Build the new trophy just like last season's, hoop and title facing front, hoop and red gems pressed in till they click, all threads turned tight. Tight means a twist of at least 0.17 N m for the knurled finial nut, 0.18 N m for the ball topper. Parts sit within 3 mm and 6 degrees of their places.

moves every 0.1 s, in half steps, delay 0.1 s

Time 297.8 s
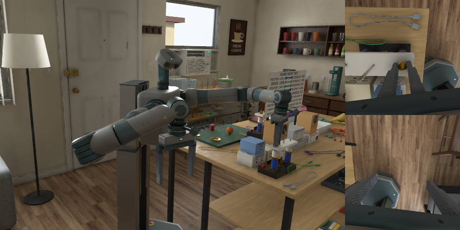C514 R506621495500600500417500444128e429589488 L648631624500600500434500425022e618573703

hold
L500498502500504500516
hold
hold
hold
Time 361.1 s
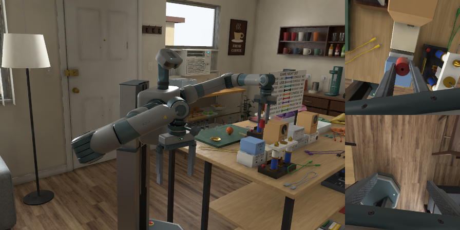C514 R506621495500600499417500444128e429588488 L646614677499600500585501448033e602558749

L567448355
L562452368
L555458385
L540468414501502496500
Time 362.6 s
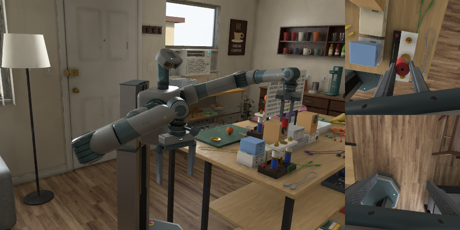C514 R506621495500600500417500444128e429588488 L663602641500600500584500446033e613550708

hold
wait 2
L497502493
L498508481
L497514473
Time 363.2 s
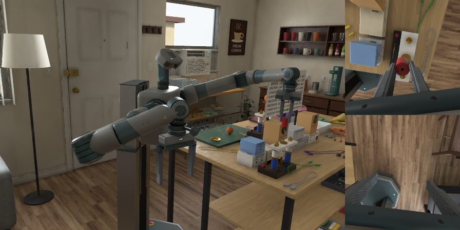C514 R506621495500600500417500444128e429588488 L663602641500600500584500446033e613550708

L497518473
L497522483
L497524493
L498528500
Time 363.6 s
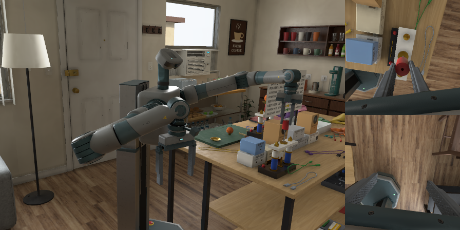C514 R506621495500600500417500444128e429588488 L663604637500600501584500446033e613552705

L498530502498506500500
L499528504498538500500
L499524504500570500500
L499524504500566500500
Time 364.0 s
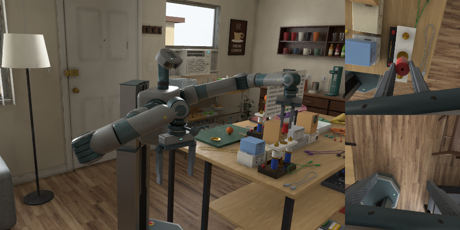C514 R506621495500600500417500444128e429588488 L663609636500600500581500442033e614554706

L497532504
L497548504500518500500
L497562504e508528502
L499560504
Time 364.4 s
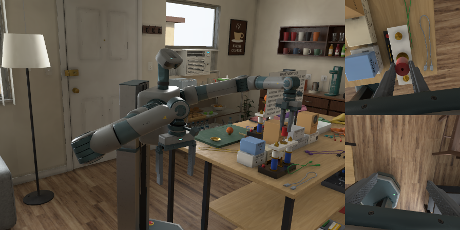C514 R506621495500600500417500444128e429588488 L663614636500600500562500421033e615558706

L499544504
L499524504
L497512504
hold
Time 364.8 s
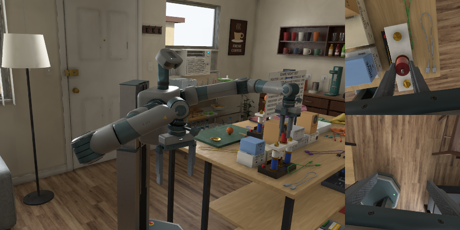C514 R506621495500600500417500444128e429588488 L663622636500600500561500421033e616561707

hold
hold
L499500504500500500515
hold
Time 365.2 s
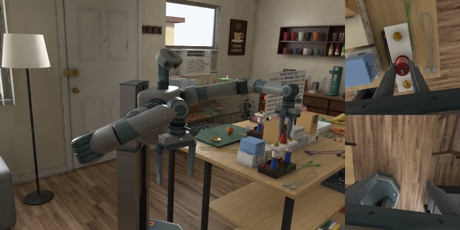C514 R506621495500600500417500444128e429588488 L663623636500600500561500421035e616562708

hold
L498498502
L498492502
L498480502
L497456504
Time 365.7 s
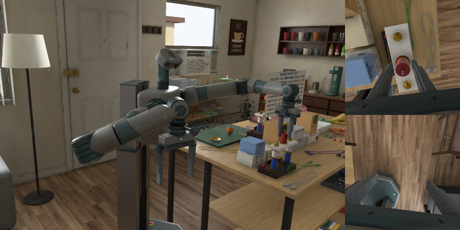C514 R506621495500600500417500444128e429588488 L663623637500600500561500421048e616562708

L495426505
L485404521
L467390548
L448412581500500500540
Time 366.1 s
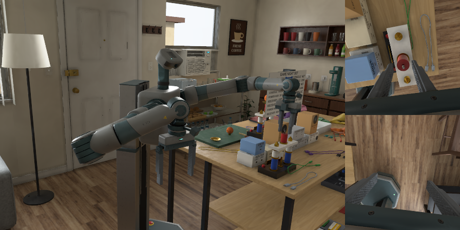C514 R506621495500600500417500444128e429588488 L662614637500600500561500421048e615557708

L430456610500500500540
L420504628500500502537e468506643
L415538635500500502500e462524652
L414554637e454532652
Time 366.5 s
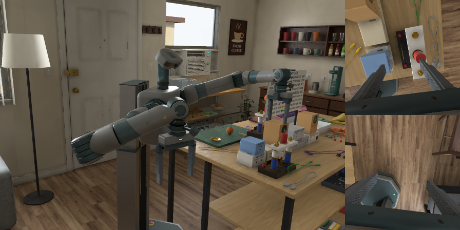C514 R506621495500600500417500444128e429588488 L655604649501600500561499421088e611553724

L412562637
L410564637
L410566637
L410566637
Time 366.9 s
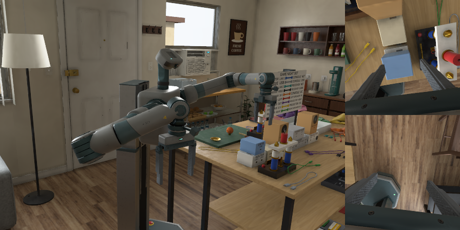C514 R506621495500600500417500444128e429588488 L640613673501600500561499421090e602558749

L412566637
L410566637e403550623
L413566635e394548617
L413564635
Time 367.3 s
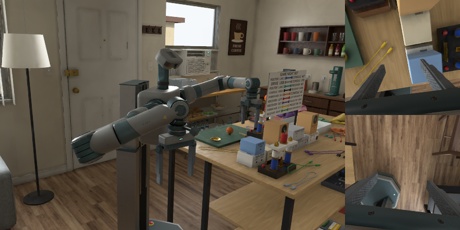C514 R506621495500600500417500444128e429588488 L628623692501600500561499421090e589567771

L411564635
L411564635
L411564633
L413564633
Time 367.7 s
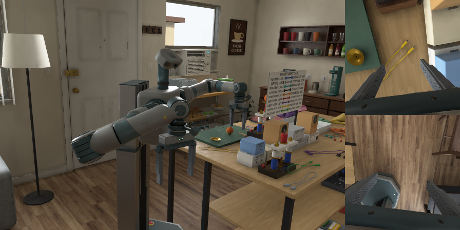C514 R506621495500600500417500444128e429588488 L614633713501600499561499421090e569576789

L413562633
L413562633
L413562633e327550546
L420566620
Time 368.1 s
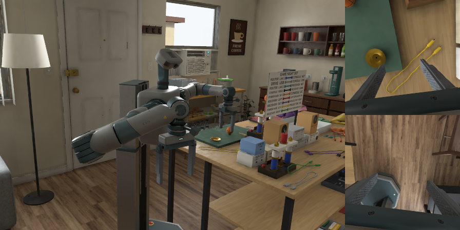C514 R506621495500600500417500444128e429588488 L599645737500600499561499421090e543584801

L435572597
L454570566
L474558537
L489540516
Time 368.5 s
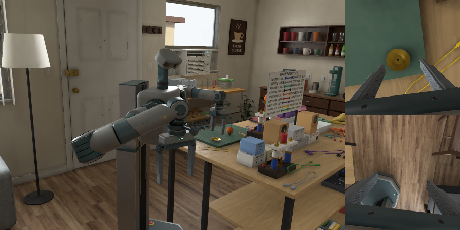C514 R506620496500600499417500444128e429588487 L588656754500600499561499421090e520590805

L494522507
L498510502
hold
hold
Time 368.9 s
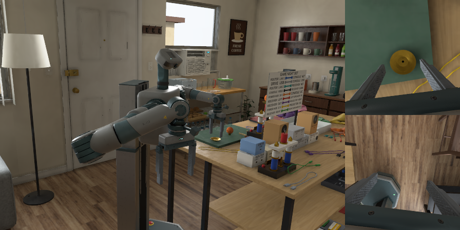C514 R506621495500600500417500444128e429588487 L586661756500600500561500421090e518590805

hold
hold
hold
L500498498
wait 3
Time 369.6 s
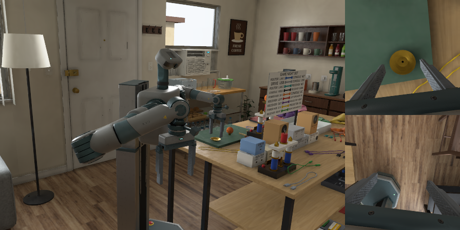C514 R506621495500600499417500444128e429588487 L587661755500600500561500421090e518590805

hold
L498510500
L498520500
L498536500
L498546500e502504500
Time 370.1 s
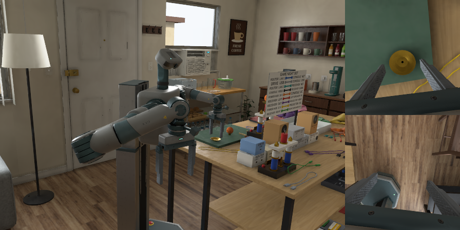C514 R506621495500600499417500444128e429588487 L587663755500600500561500421090e518590805

L496542501
L498530502
hold
hold
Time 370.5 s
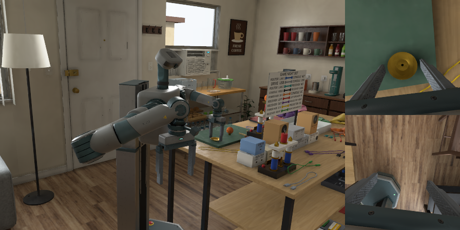C514 R506621495500600499417500444128e429588487 L586669755500600500561500421090e519590805

hold
L498500500500500500477
hold
hold
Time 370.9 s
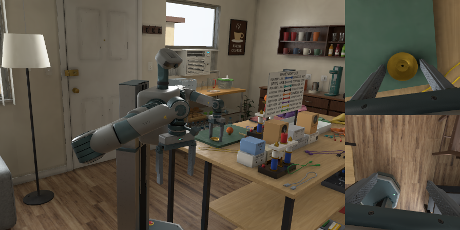C514 R506621495500600499417500444128e429588487 L586670755500600500561500421075e519590805

hold
hold
L498500502500500500490
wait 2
L500488502
L500470500
L506440493
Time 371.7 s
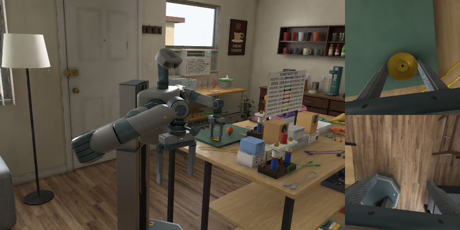C514 R506621495500600499417500444128e429588487 L586669755500600500561500421074e519590805

L512414480
L531402449
L552402419
L570412390500502500500
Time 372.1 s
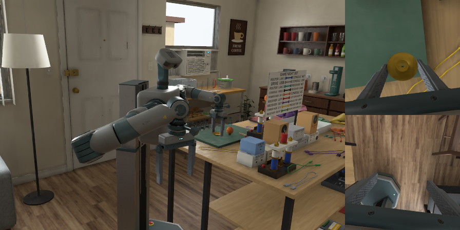C514 R506620496500600499417500444128e429588487 L589657751500600500561500421074e522589805

L581424376
L585434368
L587436365500502500500
L588438363e664446420
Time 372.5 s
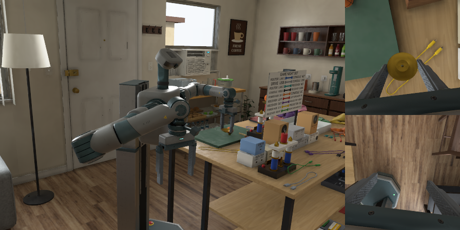C514 R506621495500600499417500444128e429588487 L601646734500600500561500420074e547583800

L586438363
L588436363498502498500
L587436365
L587438365498502500500
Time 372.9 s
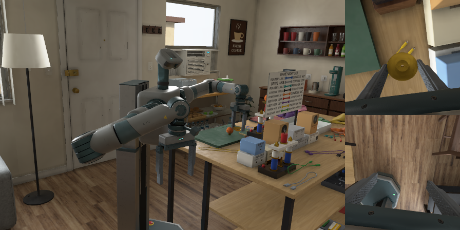C514 R506621495500600499417500444128e429588488 L617635710500600501560501420074e573575785

L587438365e614448377
L586438363e602446372
L588438363498502498500e594448364
L587438365e584454360
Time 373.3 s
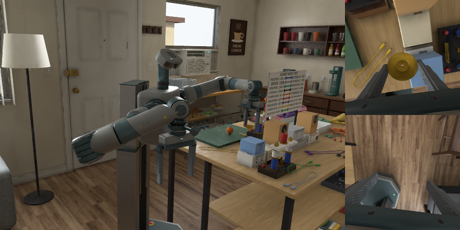C514 R506621495500600499417500444128e429588488 L630626691499600500559501419074e592566766

L587438365e575456356
L587438365498502498500e566458350
L587438369
L578444379
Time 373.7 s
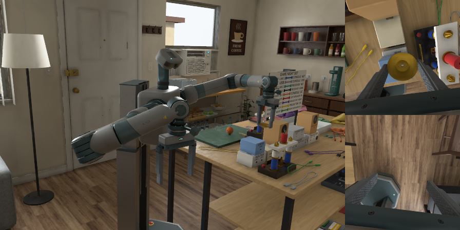C514 R506621495500600499417500444128e429588488 L646615666499600500559501419074e605559744

L569450396
L551462423
L535474448500502498500
L520486473
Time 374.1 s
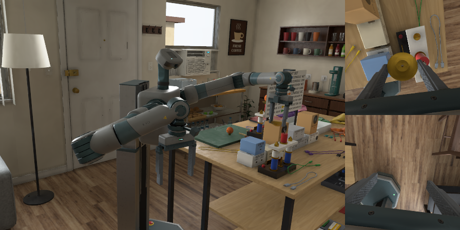C514 R506621495500600500417500444128e429588488 L657608650499600500558501419074e612554722

hold
hold
L500498502498500498500
hold
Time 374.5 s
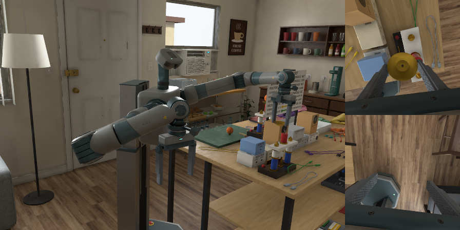C514 R506621495500600500417500444128e429588488 L659607647499600500558501418074e612553717

hold
L500498502500500500500
hold
hold
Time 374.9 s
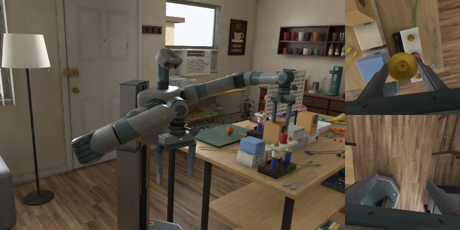C514 R506621495500600500417500444128e429588488 L659607647500600500558500418074e612553718

L502500492
L506502479
L514506460
L519510447
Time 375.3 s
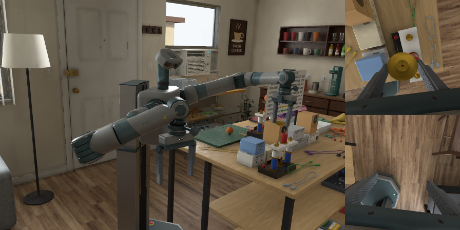C514 R506621495500600500417500444128e429588488 L659607645500600500558500418074e613553716

L519514449
L514514460
L509518477
L504522491
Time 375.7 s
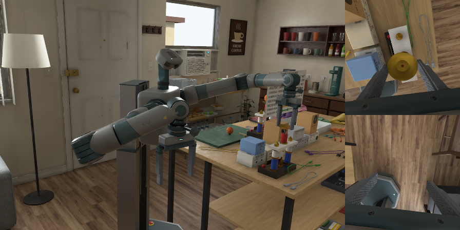C514 R506621495500600500417500444128e429588488 L662609637500600500558501418074e614554707

L500528500
L500530502498506500500
L498526502500538500500
L498518502500570500500
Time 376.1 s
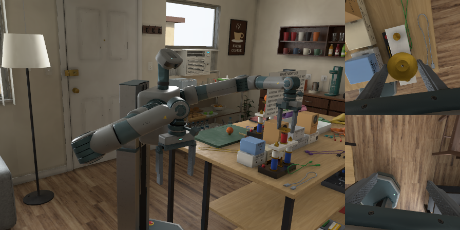C514 R506621495500600500417500444128e429588488 L663613636500600500557500418074e615557706

L498514502500566500500
L499514504500544500500
hold
hold
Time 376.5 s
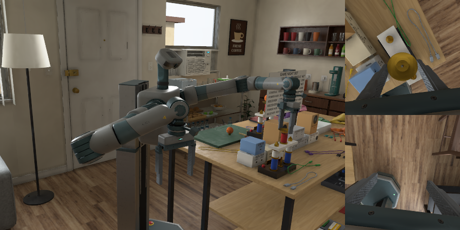C514 R506621495500600500417500444128e429588488 L663614636501600500528500404074e615558706

hold
hold
L499504504
L499496504500494500500
L501492504500462500500e497486493
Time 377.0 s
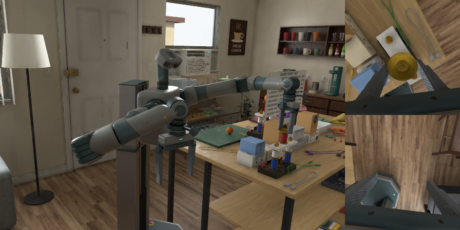C514 R506621495500600500417500444128e429588488 L663614636500600500526500403074e615558706

L501490504500430500500
L499496504500434500500
L500504502498462500500
L500512502498518500500
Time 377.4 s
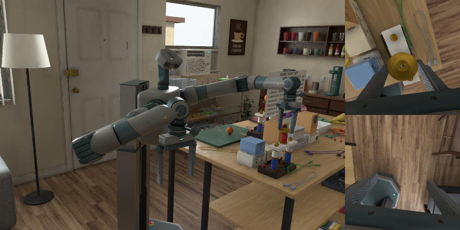C514 R506621495500600500417500444128e429588488 L663614636500600500550500414074e615557706

L499514504500562500500
L499512504500564500500
L499514504500544500500
hold
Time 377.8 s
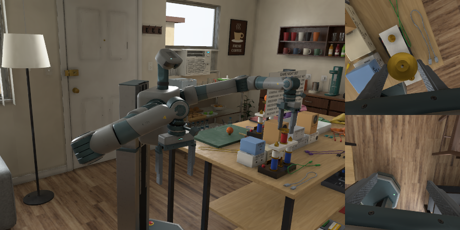C514 R506621495500600500417500444128e429588488 L663614636500600500539500408074e615558706

hold
hold
hold
hold
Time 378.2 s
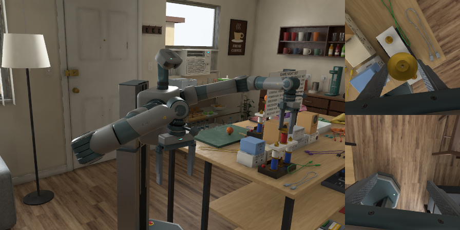C514 R506621495500600500417500444128e429588488 L663614636500600499526499404074e615558706

L499504504
L499496504502494500500
L499492504502462500500
L499490504500430500500
L497496504500434500500
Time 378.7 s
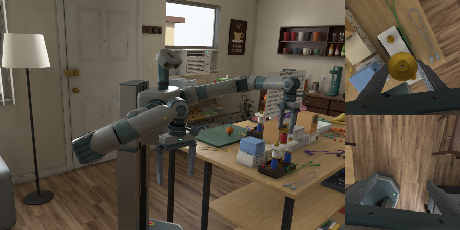C514 R506621495500600500417500444128e429588487 L663614636500600500531500405074e615558706

L498504502498464498500
L498512502500520500500
L498514502500564500500
L500510502500564500500
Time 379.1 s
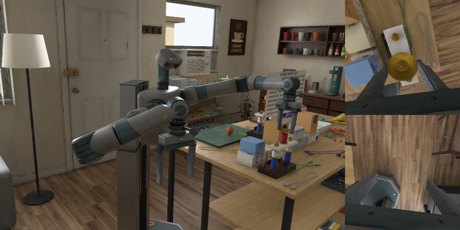C514 R506621495500600500417500444128e429588488 L663615636500600500548500412074e615558706

hold
hold
hold
hold
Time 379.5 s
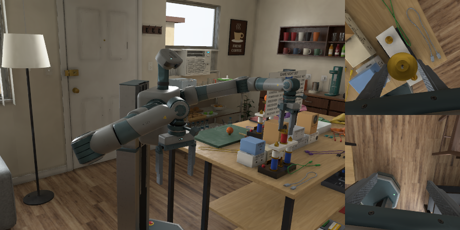C514 R506621495500600500417500444128e429588488 L663616636500600500527500404074e615559706

hold
L497502504500502500516
hold
hold
hold
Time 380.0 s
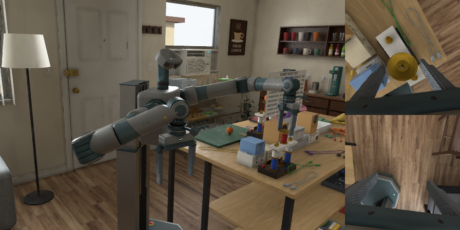C514 R506621495500600500417500444128e429588488 L663616636500600500526500403090e615559706

L498494502
L500484502e497486493
L497468505500498500500
L492446521500492500500
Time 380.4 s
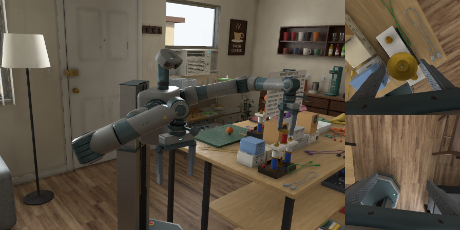C514 R506621495500600500417500444128e429588488 L663616636500600500526500403090e615559706

L481434541500486500500
L463454580498470500500
L447490618498454500478
L435520646500444500500
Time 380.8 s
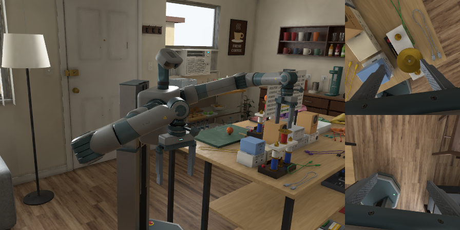C514 R506621495500600500417500444128e429588488 L659607643500600500536500407087e613554711

L431536657500440502500
L428542659500438502500
L426546658500438502500e437524656
L424546658500436502500e428528650
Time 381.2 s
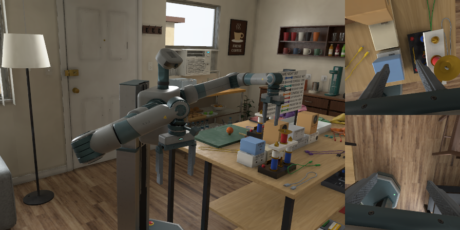C514 R506621495500600500417500444128e429588488 L649612668501600500564499423068e607556737

L424546658500436502500
L426546660500436502500
L428546661502438502500
L430546661502438502500
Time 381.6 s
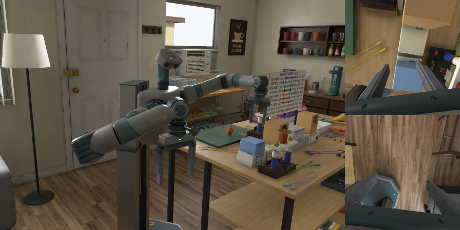C514 R506621495500600500417500444128e429588488 L638620692501600499586499450068e595561762

L432546660502438502500
L438546661500436502500
L445546664500436502500
L453546666500436502500
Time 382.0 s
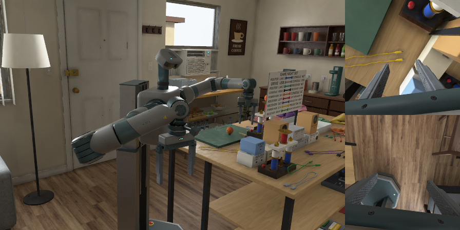C514 R506621495500600500417500444128e429588488 L629626715501600500598499478068e577570782

L461544668502438502500
L469544669502438500500
L477544669502438500500
L485544671502438500500
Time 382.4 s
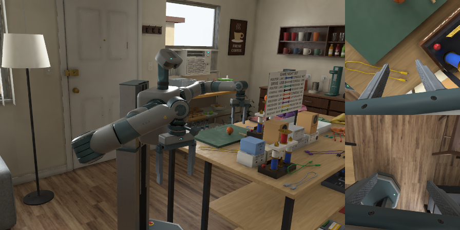C514 R506621495500600500417500444128e429588488 L622635745500600499599500517068e558579795

L491544672502438500500
Re502500502 L495544673502438500500e428530524
L498544669502438500500
L498540655502444498500
